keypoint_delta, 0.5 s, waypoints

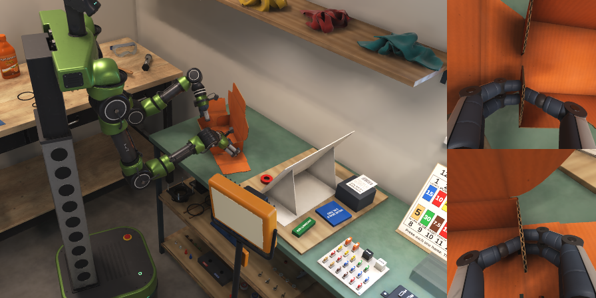R 127 1302 1773, 73 66 20, 27 0 -96, 0, tips 0 -7 127, 12 7 129, -12 7 129. L -26 1257 1958, 20 98 6, 28 0 -96, 0, tips 0 8 128, 12 -7 130, -12 -7 130. Base. Camera 1315, 3 59 81, 100 -5 0

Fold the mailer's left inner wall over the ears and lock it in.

R511497504473526494474526494t500513491i500488493m500488494 L508509504490503493487503502t500486490i500512493m500510494 B500500500
